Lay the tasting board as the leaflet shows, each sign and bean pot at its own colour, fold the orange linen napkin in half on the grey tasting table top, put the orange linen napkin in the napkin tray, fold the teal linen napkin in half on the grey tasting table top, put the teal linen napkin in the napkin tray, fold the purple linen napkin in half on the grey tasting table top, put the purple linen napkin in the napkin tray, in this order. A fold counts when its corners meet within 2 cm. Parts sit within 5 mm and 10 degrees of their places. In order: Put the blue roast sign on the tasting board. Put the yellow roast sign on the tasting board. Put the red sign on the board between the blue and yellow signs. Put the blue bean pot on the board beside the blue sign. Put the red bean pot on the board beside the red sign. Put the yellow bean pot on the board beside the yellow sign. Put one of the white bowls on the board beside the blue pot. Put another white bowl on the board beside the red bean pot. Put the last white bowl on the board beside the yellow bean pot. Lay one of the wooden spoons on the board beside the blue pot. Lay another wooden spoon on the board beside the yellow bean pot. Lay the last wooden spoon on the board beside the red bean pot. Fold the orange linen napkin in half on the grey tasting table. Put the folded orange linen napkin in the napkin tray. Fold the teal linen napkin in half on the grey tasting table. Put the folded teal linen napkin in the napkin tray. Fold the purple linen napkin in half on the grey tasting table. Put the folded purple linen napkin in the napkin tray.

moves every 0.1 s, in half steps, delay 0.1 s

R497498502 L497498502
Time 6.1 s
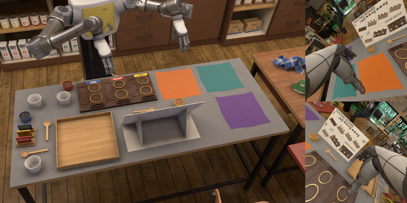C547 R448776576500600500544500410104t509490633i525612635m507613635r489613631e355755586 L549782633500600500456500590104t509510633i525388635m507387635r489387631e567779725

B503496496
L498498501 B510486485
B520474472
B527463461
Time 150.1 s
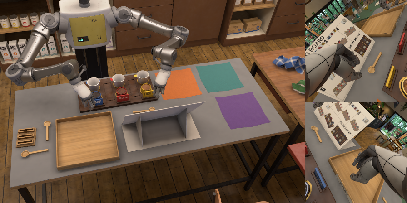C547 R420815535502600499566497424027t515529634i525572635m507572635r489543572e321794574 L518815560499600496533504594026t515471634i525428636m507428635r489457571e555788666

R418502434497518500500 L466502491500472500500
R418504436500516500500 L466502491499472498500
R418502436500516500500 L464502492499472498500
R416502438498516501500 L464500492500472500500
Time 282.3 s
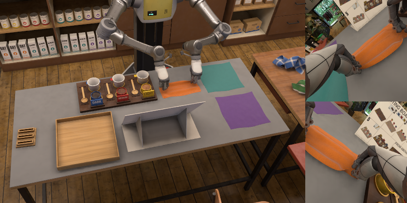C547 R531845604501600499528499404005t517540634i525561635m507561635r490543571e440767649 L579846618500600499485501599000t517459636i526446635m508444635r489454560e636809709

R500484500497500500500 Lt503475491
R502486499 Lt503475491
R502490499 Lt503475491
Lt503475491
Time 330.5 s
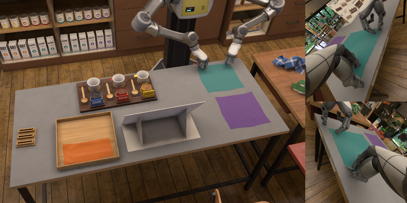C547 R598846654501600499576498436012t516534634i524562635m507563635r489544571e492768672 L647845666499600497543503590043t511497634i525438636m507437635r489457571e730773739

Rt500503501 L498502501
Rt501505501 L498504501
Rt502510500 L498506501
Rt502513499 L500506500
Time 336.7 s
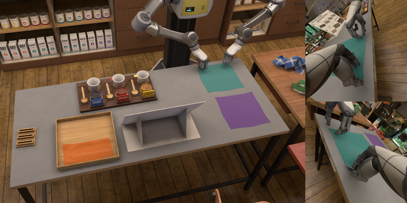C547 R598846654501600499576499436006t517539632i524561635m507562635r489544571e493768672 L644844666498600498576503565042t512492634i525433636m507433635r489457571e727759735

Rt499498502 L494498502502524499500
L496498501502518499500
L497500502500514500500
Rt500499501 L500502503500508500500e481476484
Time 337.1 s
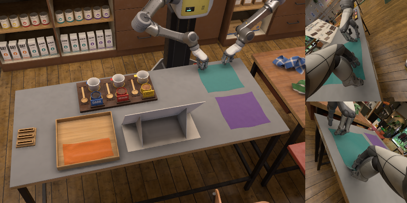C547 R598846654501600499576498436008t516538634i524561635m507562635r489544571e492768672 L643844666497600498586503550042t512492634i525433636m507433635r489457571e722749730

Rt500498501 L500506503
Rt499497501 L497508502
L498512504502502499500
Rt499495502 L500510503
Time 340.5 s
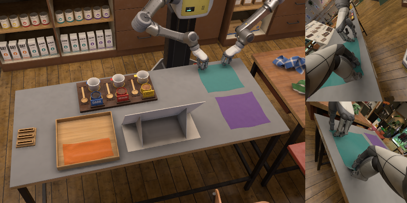C547 R598846654501600499576498436009t516537635i524562635m507563635r489544571e493768672 L643846666499600499589502546023t515472634i525434636m507433635r489457571e719746728

hold
Rt499497501
Rt500501501 L498504501500498500500
Rt500504502
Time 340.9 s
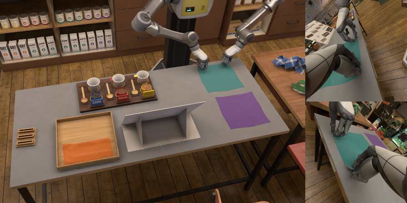C547 R598846654501600499576498436013t516533634i524562635m507563635r489544571e493768672 L643846666499600499589502546011t517461635i525434636m507433635r489457571e719746728

Rt501506501 L497504502500500500500
Rt501507500
Rt501508498
Rt502507496
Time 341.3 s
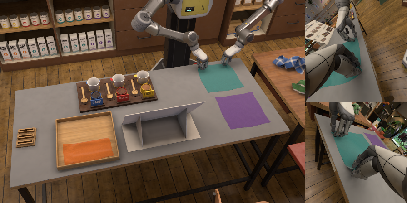C547 R597845654501600499576499436010t516537636i524562635m507563635r489544571e492768672 L643846666499600499589501546011t517461635i525434636m507433635r489457571e719746728

Rt501503496 L500504503
Rt500500496
Rt500497499
Rt499497501
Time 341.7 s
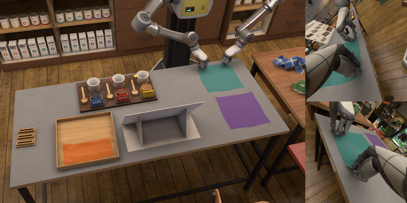C547 R598846654501600499576499436005t517540632i524561635m507562635r489544571e493768672 L644846666499600499589501546011t517460635i525434636m507432635r489457571e719746728

Rt499498502
Rt500499502
Rt500498501i501499500m500498500 Lt501494499i501503500m500502500
Rt500502501i501497500m500496500 L498502501t501492499i501505500m500505500
Rt500503500i501496500m500495500 Li501506500
R498502501t501504500i500496500m500495500 Lt501493499i500506499m500504500
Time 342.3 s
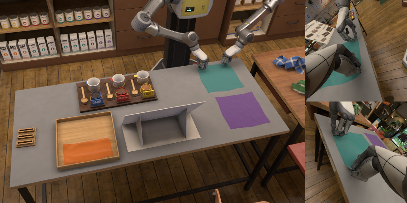C547 R598846654501600499576498436006t516537634i525559635m507559635r489544571e492768672 L643846666499600499589501546003t517456635i526437636m507435635r489457571e719746728

Rt501505500i500496500m500495500 Li500507499m500505500
Ri500495500m500495500 L501502504t501495499m500505500
Rt501506500i500495500m500495500 Lt500498499i499507500m499500500
Rt501507500i500495499 Li499507499m500499499
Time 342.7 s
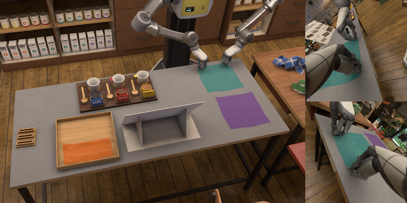C547 R597846654501600499576499436000t517539635i526555636m507554636r489544571e492768672 L643846666499600499589502546000t517456636i527441636m507437636r489457571e719746728

Rt501506499i500498499m500498499 Li499508498
Rt501510497i499496499m499495498r500500499 Lt501491497i498504498m500504499r500500499
Rt502515495i498494498m499493496r500500497 Lt502487496i497505498m500506499r500500497
Rt502516495m499492496 Lt502485495i497506497m499507498
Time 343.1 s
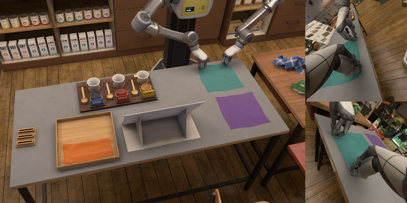C547 R598846654501600499576499436000t517539636i526553635m507554636r489544571e493768672 L643846666499600499589502546000t517456635i527443636m507437635r489457571e719747728

Rt502516495i498494498r500500497 Lt502486496r500500497
Rt502515495r500500497 Lt501487496r500500497
Rt502515495r500500497 Lt501487496r500500497
Rt502515495r500500497 Lt501488496r500500497
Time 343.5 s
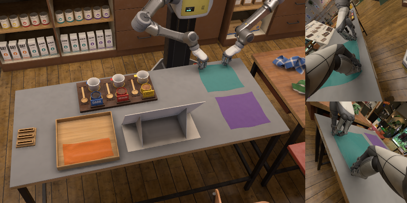C547 R597846654501600499576499436000t517540636i526552635m507553636r489544567e493768672 L643846666499600499589502546000t518454635i527441636m506438635r489457567e719747728

Rt502515495r500501497 Lt501488496r500499497
Rt502515495r500501497 Lt501488496r500499497
Rt502516495r500501497 Lt501488496r500499497
Rt502516495 Lt501488496r500499498
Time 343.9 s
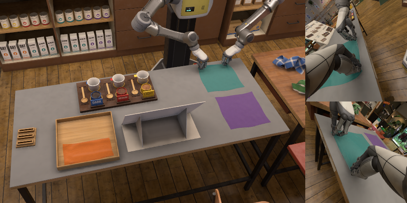C547 R597846654501600499577499436000t517540635i526552635m507553636r489545562e493768672 L643846666499600499589502546000t518454635i527441636m506438635r489456563e719747728

Rt502516495r500501499 Lt501488496
Rt502516495r500502499 Lt501488496r500498499
Rt502516495 Lt501488496
Rt502516495 Lt501488496
Rt502516495 Lt501488496
R500502500t502519494i497494497m499492496 L501500502t502484494i497510496m500507497
R500498500t502520494m499491496 L501496502t502483494
R500494497t502520493i497493497 L502492499t502484494
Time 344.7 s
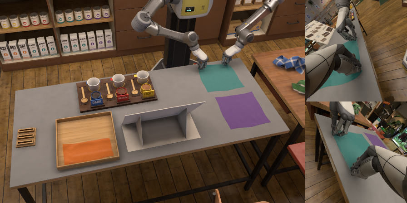C547 R598846654501600499576499436000t517540635i526552635m506553636r489547560e493768672 L643846666499600499589502546000t518454635i527441636m507438635r489453560e719746728

R501488494t502519493 L500486497t502484494
R500482493t502518494 L501482494t502484494
R500476490t502518494 L503478490t502484494
R502478489t502518494 L503478488t502484494
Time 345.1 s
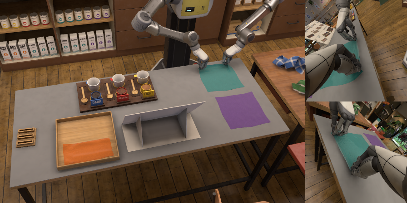C547 R598844653501600499576499436000t517542635i526553635m506553636r489547560e493766672 L644843665499600499589502546000t518453635i527441636m507438635r489453560e719744728

R503480488t502518494 L503480488t502484494
R502484489t502518494 L501484492t502484494e490490493
R501490494t502518494 L500492497t502484494e494494495
Rt502518494 Lt502484494
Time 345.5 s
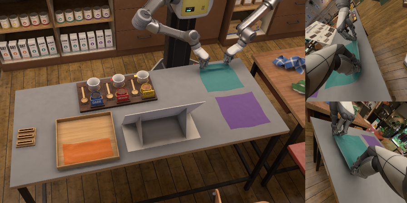C547 R599840650501600499576499435000t517542635i526553635m506553636r489547560e493763672 L644840662498600499588502547000t518453635i527441636m507438635r489453560e717741727

Rt502518494 Lt502484494
Rt502518494 Lt502484494
R500498500t502518494 L500498500t502484494
R501494494500498500500t502518494 L501492494t502484494
R502486489502494499500t502518494 L502484486503498500500t502484494
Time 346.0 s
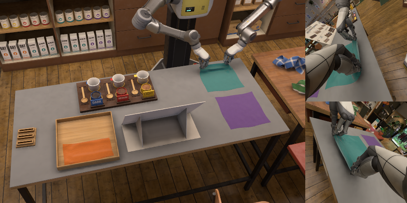C547 R599839650501600499576499435000t517542635i526553635m506553636r489547560e493762672 L644839662499600499589502546000t518453635i527441636m507438635r489453560e717741727

R503480480503490500500t502518493 L505478479504496499500t502484494
R505476476504490502500t502518493 L504472475504496499500t502484494
R507474475506488501500t502518494 L504470472504496499500t502484494
R505474474504488499500t502518494e520456497 L504470472504496499500t502484494
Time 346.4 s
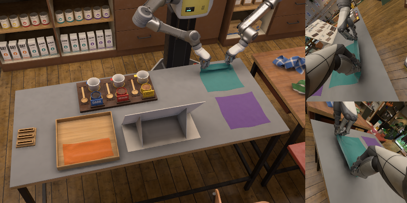C547 R599836646501600501580500440000t517542635i526553635m506553636r489547560e494757671 L645835657499600502588500548000t518453635i527441636m507438635r489453560e717741727

R503474473503488500500t502518494e523454498 L504470472503496500500t502484494
R504472475504488502500t502518494e523456498 L504470472503494500500t502484494
R505472474506488501500t502518494e528460497 L507470472504494499500t502484494
R505474474506490501500t502518494e532462496 L506470471504496499500t502484494
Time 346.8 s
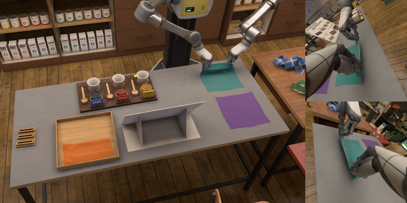C547 R600832641500600504585502447000t517542635i526553635m506553636r489547560e498748671 L646830652498600504586499551000t518453635i527441636m507438635r489453560e716742725

R504476472504490502500t502518494 L506474471506496501500t502484494
R506480471504488502500t502518494 L506476468506496501500t502484494
R507486470506488501500t502518494 L508482467504496499500t502484494
R506492468506488501500t502518494 L507492465504496499500t502484494e477510475
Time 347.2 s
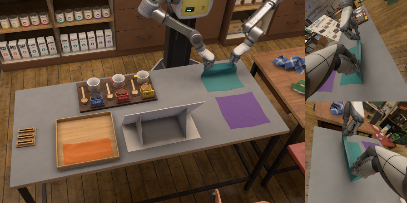C547 R602826634499600509589505455000t517542635i526553635m506553636r489547560e504741671 L648824644497600509584497554000t518453635i527441636m507438635r489453560e714743723

R505498469506488501500t502518494 L507502465506496501500t502484494
R504506472504488499500t502518494 L506508468506496501500t502484494
R507512475504490499500t502518494 L506514471504496499500t502484494
R505514476504492499500t502518494 L507516472504498499500t502484494
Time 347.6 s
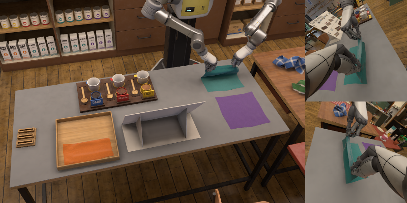C547 R603826627498599513593507463000t517542635i526553635m506553636r489547560e508743669 L649824637496599513583496556000t518453635i527441636m507438635r489453560e710746718

R505514476506492501500t502518494 L505518474504498499500t502484494
R505516476506492501500t502518494 L505518474504498499500t502484494
R505516476504492499500t502517494 L505516474504498499500t502484494
R505516476504492499500t502517494 L507518475506498501500t502484494
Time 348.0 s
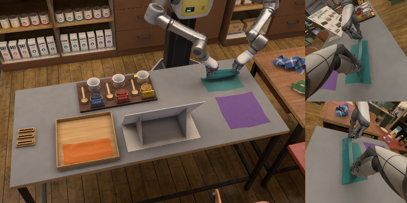C547 R605830621497598517595508470000t517542635i526553635m506553636r489547560e513751666 L651828631496598517582493557000t518453635i527441636m507438635r489453560e705751713

R505514476504492499500t502518494 L505518474t502484494
R505514476504492499500t502518494e539532489 L505518474503498500500t502484494
R505516476504492502500t502517494 L504518475504496499500t502484494
R504514475504492502500t502517494 L505516474504496499500t502484494
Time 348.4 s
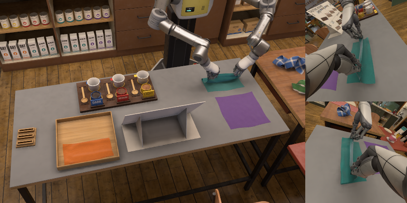C547 R606833617497598520596508475000t517542635i526553635m506553636r489547560e518757664 L652832626495598520581492558000t518453635i527441636m507438635r489453560e700757708

R505516476504492502500t502518494 L507518475504498499500t502484494
R503514478503494500500t502517494m500491495 L507516475503498500500t502484494
R502510483503494500500t502517494 L505512479503498500500t502484494
R501506492503496500500t502517493 L503508488t502484494
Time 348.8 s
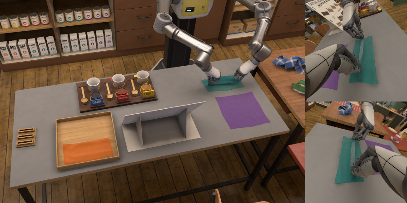C547 R607837611495597524598510481000t517542635i526553635m507553636r489547560e526764663 L653836619494597524580490559000t518453635i527440636m507438635r489453560e693764703

R500502497t502517493 L500504497t502484494
Rt502518493 Lt502485494
Rt502518494 Lt502485494
Rt502518494 Lt502485494
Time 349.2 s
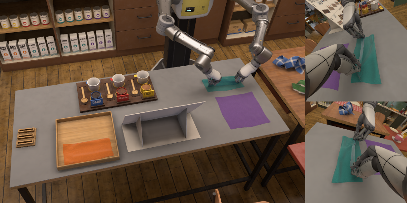C547 R608838609494597525598510483000t517542635i526553635m508553636r489547560e530766662 L653838617494597525580490560000t518453635i527440636m507438635r489453560e689766702

Rt502518494 Lt502484494
Rt502518494 Lt502484494
Rt502518493 Lt502484494
Rt502518493 Lt502484494
Rt502518493 Lt502484494
Rt502518494 Lt502484494
Rt502518494 Lt502484494
Rt502518494 Lt502484494
Rt502518494 Lt502484494
Rt502518494 Lt502484494
Rt502518494 Lt502484494
Rt502518494 Lt502484494
Rt502518494 Lt502484494
Rt502518494 Lt502484494
Rt502518494 Lt502484494
Rt502518494 Lt502484494
Rt502518494 Lt502484494
Rt502516494i498493497m498492495 Lt501486495i497510497m500505498
Rt500503497i500504500m499504498r500498504 Lt499500498i499500499m500497499r500502503
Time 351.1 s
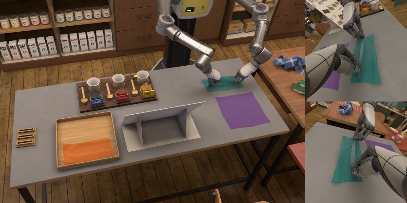C547 R608838609494597525598510483000t517542635i526554635m508553637r489547560e530766662 L653837617494597525580490560000t518453635i527440636m507438635r489453560e689766702

Rt498487499i502519501m500517499r500499507 Lt497517500i500484500m500486500r500503507
Rt497478500i500522501m500521500r500498509 Lt496525500i500482500m500482501r500501506
Rt497479500i500517499m500521500r500498507 Lt496523500i499482499m500486501r500501506
Rt498489500i498511499 Lt498512499r500501505
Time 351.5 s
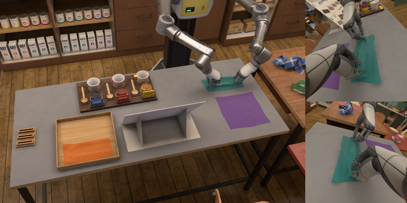C547 R607838609494597525598511483022t515531634i527570637m507569635r489545567e529766662 L654838617494597525580490560025t515468635i526428636m507426635r489456566e689766702

Rm500506500
Lt500501500i500499500
hold
hold
hold
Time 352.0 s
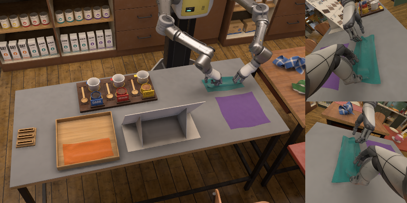C547 R608838609494597525598510483045t514520634i525581635m507581635r489543571e530766662 L654838617494597525580490560044t514480634i525419635m507419635r489457571e689766702

L499496506
R500496503
L500496503
R500494503 L500494503
R498492504 L500492503
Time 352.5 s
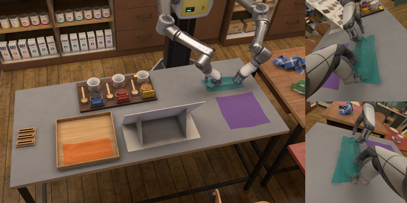C547 R608838609494597525598510483045t514520634i525581635m507581635r489543571e530766662 L653837617494597525580490560044t514480634i525419635m507419635r489457571e690766702

R499488506 L501488504
R501484504 L501484504e487494492
R500484503 L501484504
hold
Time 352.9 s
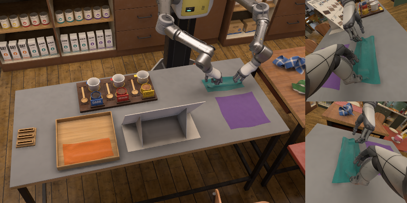C547 R608835609494597525598510483045t514520634i525581635m507581635r489543571e529765662 L654835617494597525580490560044t514480634i525419635m507419635r489457571e690764702

R500496503 L498496504
hold
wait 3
L499496506
hold
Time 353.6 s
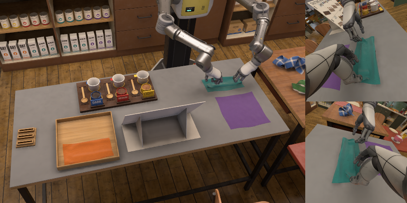C547 R608835609494597525598510483045t514520634i525581635m507581635r489543571e529764662 L653835617494597525580490560044t514480634i525419635m507419635r489457571e690763702

R499496506
hold
R500498503
hold
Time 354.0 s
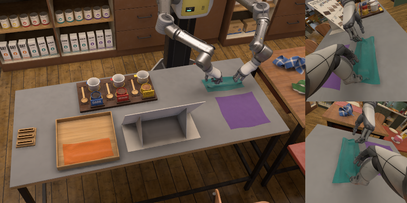C547 R607835609494597525598510483045t514520634i525581635m507581635r489543571e529764662 L653834617494597525580490560044t514480634i525419635m507419635r489457571e690763702

Le494522495
Re510508500 Le499538498
Re512508499 Le501550502
Le498550501
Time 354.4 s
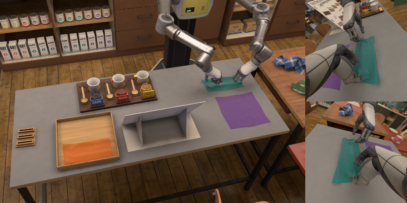C547 R607835609494597525598510483045t514520634i525581635m507581635r489543571e529764662 L653834617494597525580490560044t514480634i525419635m507419635r489457571e691766702

L499498506e496554501
Le490556497
L499500506500498500500e490550500
R498496504499504498500 L499498506500496500500e493534500
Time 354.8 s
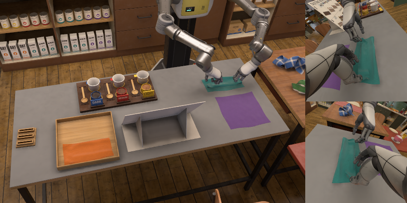C547 R608835609494597525598511483045t514520634i525581635m507581635r489543571e529764662 L654834617494597525580490560044t514480634i525419635m507419635r489457571e693776704

R498496507497508500500 L500498507499492498500e502518503
R497496510497512500500 L499496508497488500500
R499494508494516499500 L500494510494484499500
R497494510494522499500e479472505 L501494514493480498500
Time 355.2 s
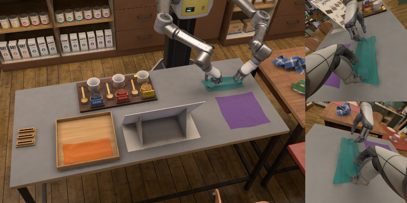C547 R607835610496597524597510478045t514520634i525581635m507581635r489543571e526763663 L653834618493597524576490564044t514480634i525419635m507419635r489457571e696781706

R497494512493528500500e478462507 L500496517493476498500
R495492514490530500500 L500496517493470498500
R496494515490532500500 L500494517493468498500
R496494515490534500500 L500494520492466496500
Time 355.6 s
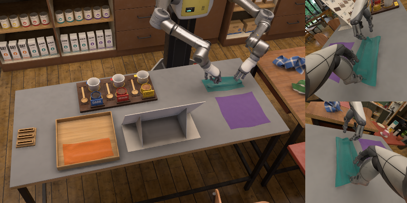C547 R607834611500598519591508460045t514520634i525581635m507581635r489543571e520754664 L654833620492598518563492577044t514480634i525419635m507419635r489457571e705782712

R496494515490536500500 L500496520492466496500
R496494515491536502500e518436511 L500496520492466496500
R498494517492534503500e517452510 L499494518494468495500
R499496518492534503500e502486503 L499496518495468494500
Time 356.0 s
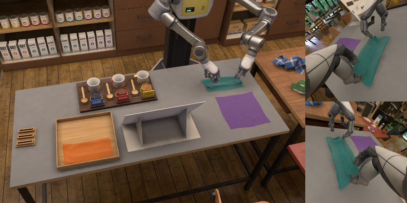C547 R606833613503599512578505437045t514520634i525581635m507581635r489543571e519740667 L654833623491599510541495591044t514480634i525419635m507419635r489457571e712782719

R498496517491534502500e486516498 L498496517495466494500
R496496515491534502500 L498494517494466492500
R497494512492534503500 L498496517494468492500
R500496513492530503500 L499496516495472494500
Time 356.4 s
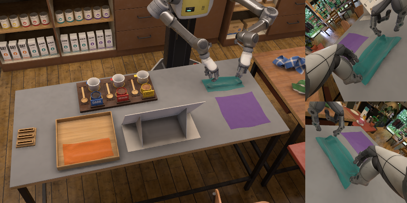C547 R606832616503600505560503420045t514520634i525581635m507581635r489543571e517740668 L654832626495600504518497598044t514480634i525419635m507419635r489457571e715783721

R501494512495526504500 L498496514496476495500
R499496508495522504500 L497496510498480494500
R498496507497516502500 L498496507499484496500
R499498506497510502500 L498496507499488498500
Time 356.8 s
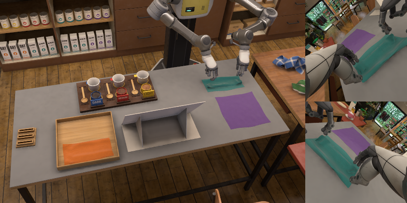C547 R606831618501600501542500409045t514520634i525581635m507581635r489543571e517742667 L654831629498600501499499600044t514480634i525419635m507419635r489457571e714785721

R501498504500506503500 L499498506499494498500
hold
R500498503500502500500
hold
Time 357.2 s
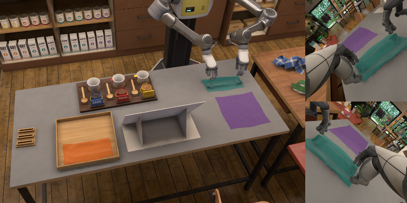C547 R606831618500600500537500407045t514520634i525581635m507581635r489543571e518742667 L654831629500600500493500600044t514480634i525419635m507419635r489457571e714785721

hold
hold
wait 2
L500498500
hold
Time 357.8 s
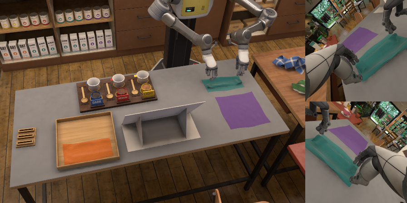C547 R606831618500600500537500407045t514520634i525581635m507581635r489543571e518742667 L654831629500600500494500600044t514480634i525419635m507419635r489457571e714785721

L498498501
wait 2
R498502504501500502500 L498502504503498500500
R499506508504502502500 L498506507506496501500
R500512513510504503500 L496512511510496500500
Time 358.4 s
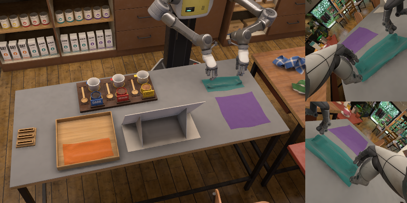C547 R605832619500600500537500407045t514520634i525581635m507581635r489543571e518742667 L654832629499600501493499600044t514480634i525419635m507419635r489457571e713785720

R499518516514504505500e526494498 L495518516514494499500e487496490
R499524518516506505500 L493524520517492500500e484498485
R498524521516506505500 L493526520518492501500e486500488
R499524518515506506500 L495526516516494501500
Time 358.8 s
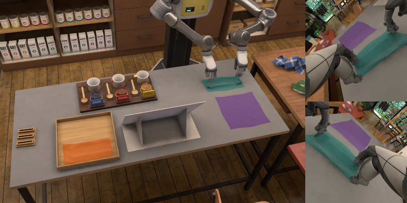C547 R605836622497600509534510406045t514520634i525581635m507581635r489543571e522741666 L652836632499599510489490599044t514480634i525419635m507419635r489457571e711785719

R500522513511504504500 L496522511511494502500
R499518508 L496518508
R498516504 L498516504503500500500
R500512503500500500500 L500514503
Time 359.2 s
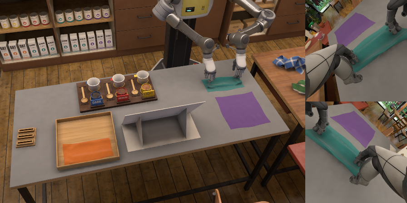C547 R605840624494598518530518407045t514520634i525581635m507581635r489543571e525742666 L652840635497598518485481597044t514480634i525419635m507419635r489457571e710786717

R501512502 L500512503
R502508499 L500508500
R499504496 L501504494
R500500493 L501500492
